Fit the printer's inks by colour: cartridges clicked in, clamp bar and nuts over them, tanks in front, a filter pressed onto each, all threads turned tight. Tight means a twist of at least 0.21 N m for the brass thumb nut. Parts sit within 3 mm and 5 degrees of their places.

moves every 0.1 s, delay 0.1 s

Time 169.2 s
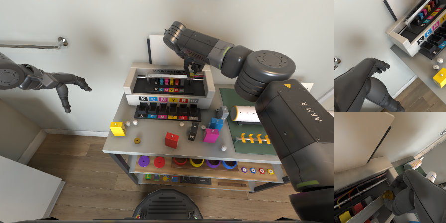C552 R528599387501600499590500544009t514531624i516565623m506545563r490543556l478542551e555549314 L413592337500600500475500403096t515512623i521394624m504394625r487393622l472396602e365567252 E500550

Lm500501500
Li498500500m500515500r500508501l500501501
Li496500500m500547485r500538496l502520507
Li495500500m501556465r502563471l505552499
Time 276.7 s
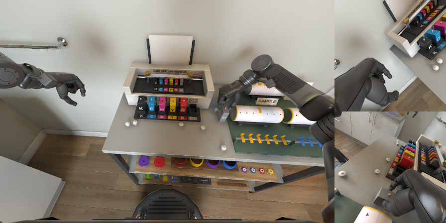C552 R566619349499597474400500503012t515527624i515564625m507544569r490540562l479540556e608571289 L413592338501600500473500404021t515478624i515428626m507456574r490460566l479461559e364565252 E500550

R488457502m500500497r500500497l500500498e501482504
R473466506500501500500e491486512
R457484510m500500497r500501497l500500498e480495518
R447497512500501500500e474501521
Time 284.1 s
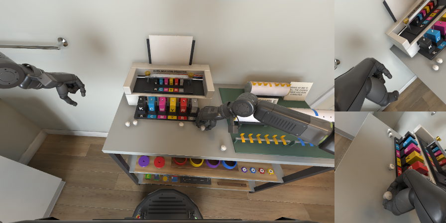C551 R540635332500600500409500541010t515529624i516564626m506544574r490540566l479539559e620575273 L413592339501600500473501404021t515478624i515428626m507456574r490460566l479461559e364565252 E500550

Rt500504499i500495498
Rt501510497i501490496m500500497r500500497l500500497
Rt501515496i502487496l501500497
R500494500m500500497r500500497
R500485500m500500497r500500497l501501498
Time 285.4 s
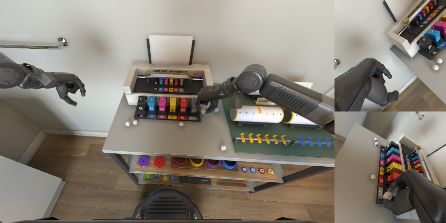C551 R537611342500600500411500546008t515531624i516562625m507544565r490541557l478541553e617567282 L413592339501600500473501404021t515478624i515428626m507456574r490460566l479461559e364565252 E500550

R486492536501504500500e477496524
R492502522501503500500t502512496m500501499r500501499l500501499
R497507509501502500500
hold
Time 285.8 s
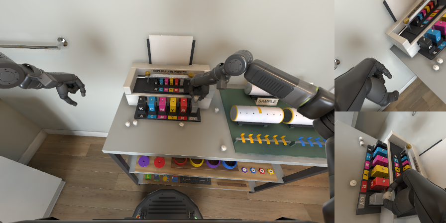C552 R531608356500600500413500550008t515531624i516562625m507544563r490542556l478541551e608567291 L413592338501600500473501404021t515478624i515428626m507456574r490460566l479461559e364565252 E500550

hold
hold
hold
hold
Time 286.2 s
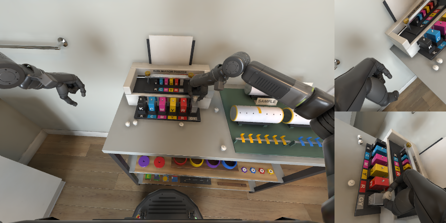C552 R531610357500600501414500550008t515531624i516562625m507545563r490543556l478542551e607567292 L413592338501600500473500404021t515478624i515428626m507456574r490460566l479461559e364565252 E500550

hold
hold
R501499498
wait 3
R502501499501500501500
R503502499501500502500
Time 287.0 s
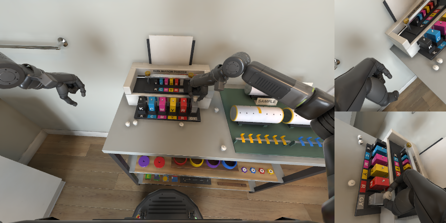C552 R531610357500600501414500550008t515531624i516562625m507545563r490543556l478542551e607567292 L413592338501600500473500404021t515478624i515428626m507456574r490460566l479461559e364565252 E500550

R503503498
R502502499
R500502499
R500502500
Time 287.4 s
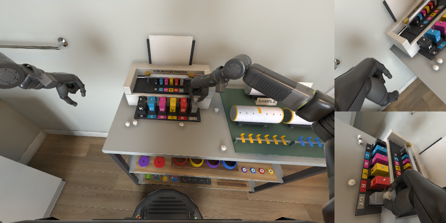C552 R531611357499600502414498550008t515531624i516562625m507545563r490543556l478542551e608568291 L413592338501600500473501404021t515478624i515428626m507456574r490460566l479461559e364565252 E500550

R500503499
R501504499
hold
hold
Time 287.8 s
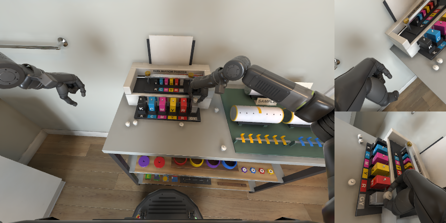C552 R531613357499600502414498550008t515531624i516562625m507545563r490543556l478542551e608569291 L413592338501600500473500404021t515478624i515428626m507456574r490460566l479461559e364565252 E500550

hold
Rt501509498i501490497
R501498499t500503499i500497499
Rt500499500i500501500
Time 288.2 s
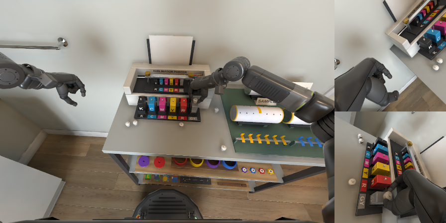C552 R531613357499600502414498550008t515530624i516562625m507545563r490543556l478542551e608569290 L413592338501600500473500404021t515478624i515428626m507456574r490460566l479461559e364565252 E500550

R501497499t500499500
R501495499t500498500i500502500
R501492499t500498500i500502500
R501490499t500498500i500502500
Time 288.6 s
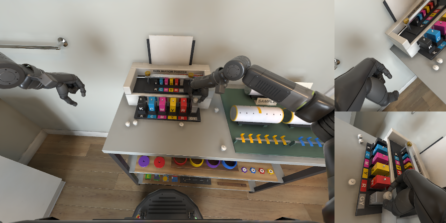C552 R531612357499600502414498550012t515528624i516565625m507545563r490543556l478542551e608569290 L413592338501600500473500404021t515478624i515428626m507456574r490460566l479461559e364565252 E500550

R500489499i500502500m500499502r500499502l500499501
R500492499i500502500m500499506r500497503
Rt500499500m500498507r500498506l501498505
Rm500499507r500499504l501499503
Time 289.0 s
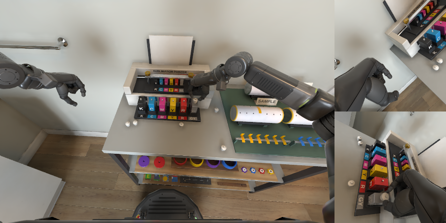C552 R531609357499600502414498550014t515527624i516567625m507544566r490541558l478541552e608567291 L413592338501600500473501404021t515478624i515428626m507456574r490460566l479461559e364565252 E500550

Rm500500502r500500503l501499506
Rt500499501i499500500m500500502r500500502
Rt500504501i499495500m500501504r500500505l500499505
R501500499501500500500t500510500i500490500
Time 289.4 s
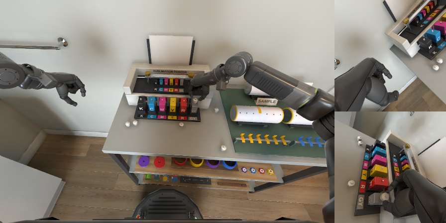C552 R531609357499600502414498550015t515526624i515568625m507543571r490540562l479540558e608567291 L413592338501600500473500404021t515478624i515428626m507456574r490460566l479461559e364565252 E500550

Rt501513497i502487497m500501502r500500502l500500501
Rt500501500i500498500m499500501r500500501
Rt500502500i500498500
Rt501513495i502486495m500500499r500500499l500500499
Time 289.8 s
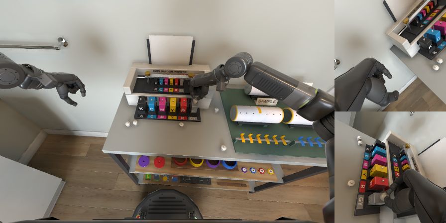C552 R531609357499600502414498550001t515535623i516558624m506544574r490540566l478539559e608568291 L413592338501600500473501404021t515478624i515428626m507456574r490460566l479461559e364565252 E500550

R501501499t500499500i500500501m501500500r499500500l501500500
R501503499t500503499i500497499m500500499
R501505499t501508498i501493497m500500497r500500497l501500497
R501505499t501512496i502489495l500500497
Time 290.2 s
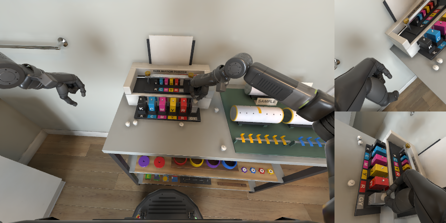C551 R531610357499600502414498550000t515538623i516554624m506544574r490540566l479539559e608568291 L413592339501600500473501404021t515478624i515428626m507456574r490460566l479461559e364565252 E500550

R501506499t501505499i501495498m500500497
R501509500t500501500i500499500m500500497r500501498l500501498
R501511500m500500498l500500499
R502513500
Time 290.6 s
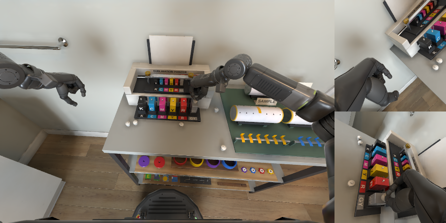C551 R531610357498600503414497550000t515539623i517553624m506544570r490541562l479540556e608568291 L413592339501600501473501404021t515478624i515428626m507456574r490460566l479461559e364565253 E500550

R502515500m500500501l500500501
R502517500499499499500
R502519500
R503521500r500500501
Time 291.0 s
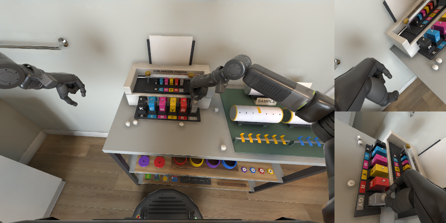C551 R531610358498600504413497550000t515538623i517553624m506544570r490541562l478540556e608569292 L413592339501600501473501404021t515478624i515428626m507456574r490460566l479461559e364565253 E500550

R503523500
R502501502499500500500
hold
hold
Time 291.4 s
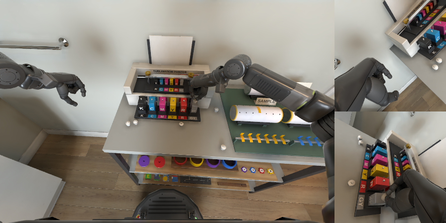C551 R531610358499600503413497550000t515539623i517554624m506544570r490541562l478540557e608569292 L413592339501600500473501404021t515478624i515428626m507456574r490460566l479461559e364565253 E500550

R501502499500500500500
hold
hold
Rt500503499
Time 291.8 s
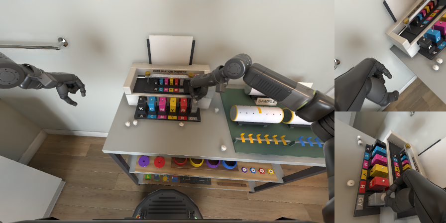C551 R531610357498600503413497550000t515539623i517553624m506544570r490541562l478540557e608569291 L413592339501600500473501404021t515478624i515428626m507456574r490460566l479461559e364565252 E500550

R502497499499499499500t500502500i500499500
R501489498499496499500t501500500i500499500
R495489491499492499500t500499500i500501500
R485498479500487500500t500494500i499506500m500500501r500500501l500500501
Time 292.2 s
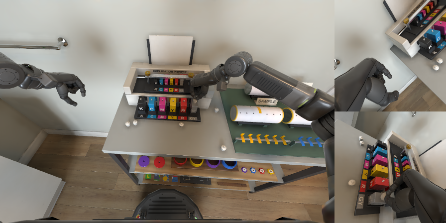C552 R531608357499600502412498547000t516539623i517553624m506544570r490541562l478540557e608568291 L413592338501600500473500404021t515478624i515428626m507456574r490460566l479461559e364565252 E500550

R476511468499483500500t500488501i499513501m500500502r500500502
R472518462499481499500t500487501i499515501m500500502l500500502
R472522462499481499500t500490501i499511501m500500502r500500502
R475526465499482499500m500500502e491512503
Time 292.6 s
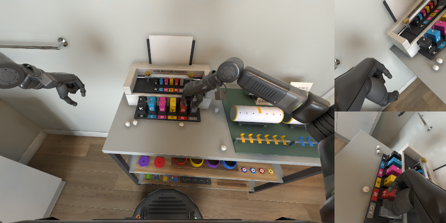C551 R522612345500600501404500526013t515527624i516566625m506544572r490541564l478540558e606570292 L413592338501600500473500404021t515478624i515428626m507456574r490460566l479461559e364565252 E500550

R482528475499485500500r500499501l501499501e492511502
R491526487499489500500t500499500i500501500r500499501
R498519496500494500500
R501509499500497500500
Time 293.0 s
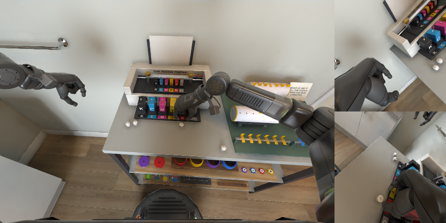C551 R515623337501600500400501508018t515524624i515569625m507544574r490540566l479539559e603575293 L413592339501600500473501404021t515478624i515428626m507456574r490460566l479461559e364565252 E500550

R501502499
hold
hold
R501506500
R501514501
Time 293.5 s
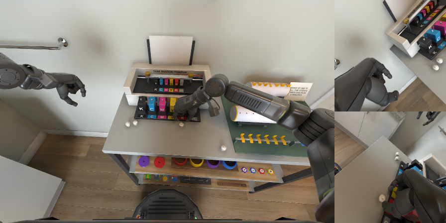C551 R515625336501600500400501506018t515524624i515570625m507544574r490540566l479539559e602576293 L413592339501600500473501404021t515478624i515428626m507456574r490460566l479461559e364565252 E500550

R501520501500501501500
R501520501
R501517499
R501513499
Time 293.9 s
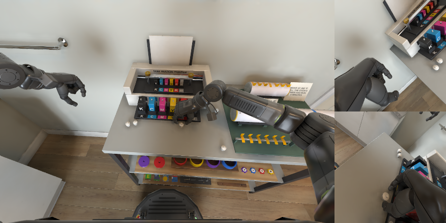C551 R515632337500600500400500507018t515524624i515570625m507544574r490540566l479539559e601579292 L413592339501600500473501404021t515478624i515428626m507456574r490460566l479461559e364565252 E500550

R501507499
hold
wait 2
Rt500505500i500496500
hold
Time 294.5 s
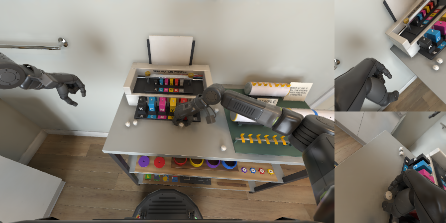C551 R515635337500600500400500507018t515524624i515570625m507544574r490540566l479539559e601581291 L413592339501600500473501404021t515478624i515428626m507456574r490460566l479461559e364565252 E500550

hold
Rt500504500i500496500
Rt500503500
Rt500503500i500496500
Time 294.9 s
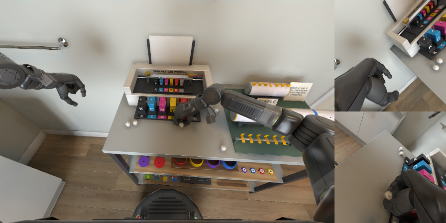C551 R515635337500600500400500507010t515530624i516565625m507544574r490540566l479539559e601581291 L413592339501600500473501404021t515478624i515428626m507456574r490460566l479461559e364565252 E500550

Rt500501500i500498500
Rt500506498i501494498m500499499r500501499l500500499
Rt500509497i501491497m500500497r500500497l500500497
Rl501500497
R501494500t501510497i501491497m500500497r500500497
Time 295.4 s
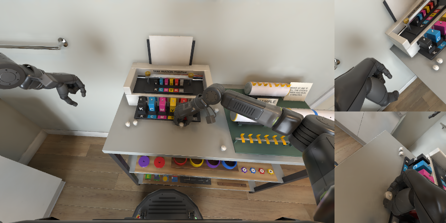C551 R515635337500600500400500507008t515531624i516563625m507544572r490540564l479539558e601581291 L413592339501600500473501404021t515478624i515428626m507456574r490460566l479461559e364565252 E500550

R501484499500501500500i501490497m500500497r500500497l501501497
R501470499501503500500t501511497m500500497
R501458499500507500500m500500497r500500497
R497452506500511500500m500500497r500500497l500500498
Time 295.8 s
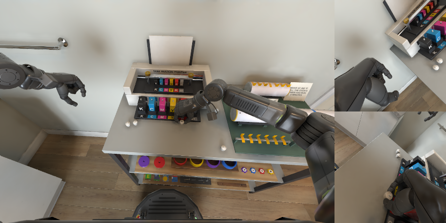C551 R515628337500600501400500510008t515531624i515563625m507544569r491540561l479540554e602579292 L413592339501600500473500404021t515478624i515428626m507456574r490460566l479461559e364565252 E500550

R492454517500513500500i502489497m500500497l500500498e494478514
R485463529500514500500t501512497m500500497r499501498l500500498e484481519
R482475538500515500500m500500497r499501498l500501498e475486522
R481484540500516500500e473490520
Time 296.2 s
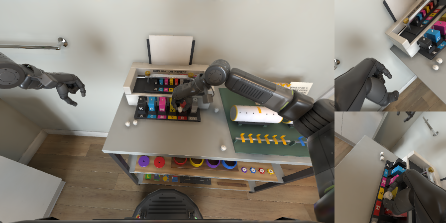C551 R511611345500600500404500527007t515531624i516563625m507544565r490540558l479540552e600571296 L413592339501600500473501404021t515478624i515428626m507456574r490460566l479461559e364565252 E500550

R482488538500517501500t501513496i501487496m500501498r500501499
R487494528501515501500i502487496r500502499l500501499
R493502515501511500500
R499507505501507500500
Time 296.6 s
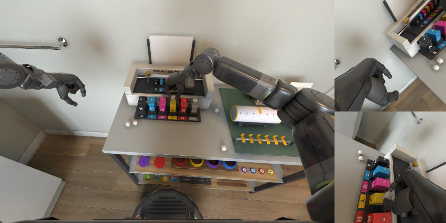C552 R505608358500600500412500547008t515532624i515563625m507545563r490542556l478541551e591568303 L413592338501600500473500404021t515478624i515428626m507456574r490460566l479461559e364565252 E500550

R501505500
hold
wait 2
R502501498
R503503497500500501500 L501499499
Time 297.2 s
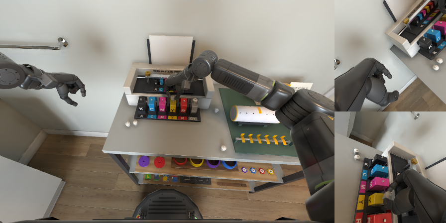C551 R505610359500600500414500550008t515532624i516563625m507545563r490543556l478542550e590569303 L413592338501600500473501404021t515478624i515428626m507456574r490460566l479461559e364565252 E500550

R503503498
R502502499
R501501499
R500502499
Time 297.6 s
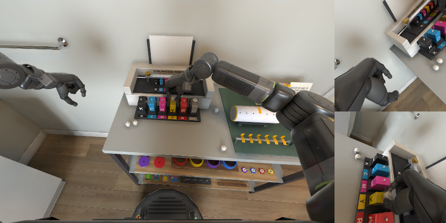C551 R505611358499600500414499550008t515532624i516563625m507545563r490543556l478542550e591570302 L413592339501600500473501404021t515478624i515428626m507456574r490460566l479461559e364565252 E500550

R500503499
R501504499
hold
hold
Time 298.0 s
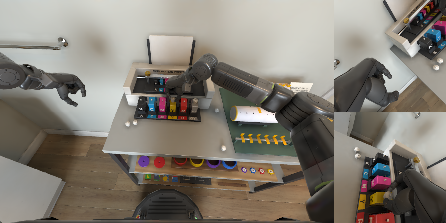C551 R505613358499600500414499550008t515532624i516563625m507545563r490543556l478542550e591571302 L413592339501600500473500404021t515478624i515428626m507456574r490460566l479461559e364565252 E500550

hold
Rt502510497i501490497
R501499499t500503499i500497499
R501498499t500499500i500501500
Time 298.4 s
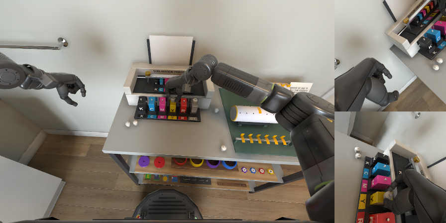C551 R505613358499600500414499550008t515532624i516563625m507545563r490543556l478542550e591571302 L413592339501600500473501404021t515478624i515428626m507456574r490460566l479461559e364565252 E500550

R501497499t500499500
R501494499t500498500i500502500
R501492500t500498500i500502500
R501490500t500498500
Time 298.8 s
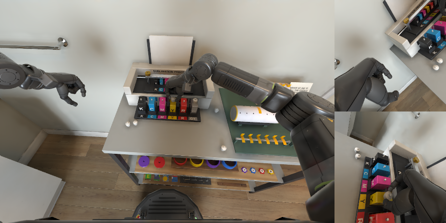C552 R505612358499600500414499550011t515529624i516565625m507545563r490543556l478542550e591570302 L413592339501600500473500404021t515478624i515428626m507456574r490460566l479461559e364565252 E500550

R501490500t500498500m500499502r500499502l500499501
R501492499t500498500m500499506r500499504l500499503
Rt500498500i500501500m500498507l501498506
Rm499499507r500499506
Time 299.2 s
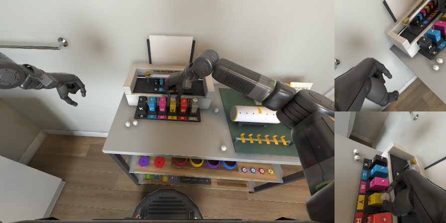C551 R505609359499600500414499550013t515527624i516567625m507544566r490542559l478541552e591569303 L413592339501600500473501404021t515478624i515428626m507456574r490460566l479461559e364565252 E500550

Ri499501500m499500506l500499502
Rr500499505l500500502
Rt500505500i500495500m500501503l500500503
R501499500500501500500t500510500i501489500
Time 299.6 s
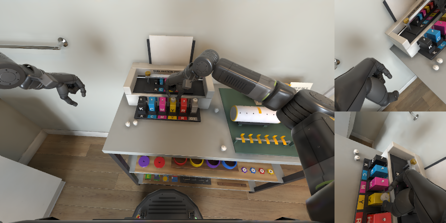C551 R505609359499600500414499550015t515526624i515568625m506543573r490540564l478539557e591569303 L413592339501600500473500404021t515478624i515428626m507456574r490460566l479461559e364565252 E500550

Rt501512497i502488497m501500500
R501500499t500499500i500499500m500500501
R501500499t500501501i500499501
Rt499498502i499501502
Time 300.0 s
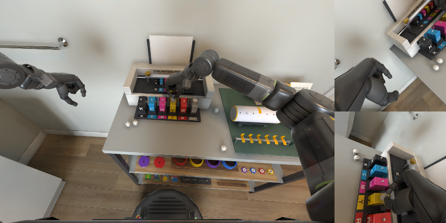C551 R505609359499600500414499551002t515534623i516559624m507544574r490540566l478539559e590569303 L413592339501600500473500404021t515478624i515428626m507456574r490460566l479461559e364565252 E500550

R501500499t500502501i500497500
R501502499t501512496i502487495m500500499
R501505499t503528488i505472487m500500497r500500497l501500498
R501505499t500505499i500496499m500500499r499500500l501500500
